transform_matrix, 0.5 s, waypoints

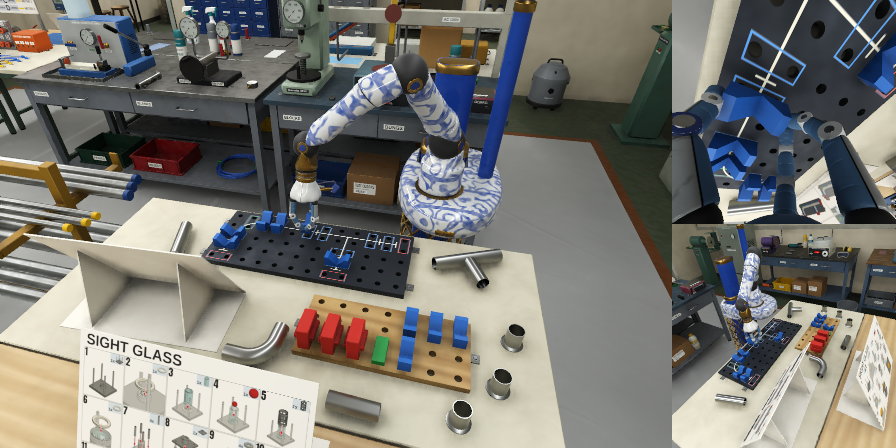R 358 -377 64, 18 -1 -98, 98 1 18, 48, tips 0 -77 146, 9 6 147, -6 7 147. Base. Camera 1293 -19 818, -77 -21 -60, -26 97 -1
matrix: -0.006 0.983 0.184 0.358 1.000 0.008 -0.011 -0.377 -0.013 0.184 -0.983 0.064; gripper: 0.048; thumb: 0.000 -0.077 0.146; index: 0.009 0.006 0.147; middle: -0.006 0.007 0.147
base: 0.000 0.000 0.000

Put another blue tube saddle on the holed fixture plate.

matrix: -0.005 0.983 0.183 0.359 1.000 0.006 -0.007 -0.377 -0.008 0.183 -0.983 0.047; gripper: 0.033; thumb: 0.000 -0.063 0.149; index: 0.003 -0.007 0.141; middle: -0.002 0.001 0.144
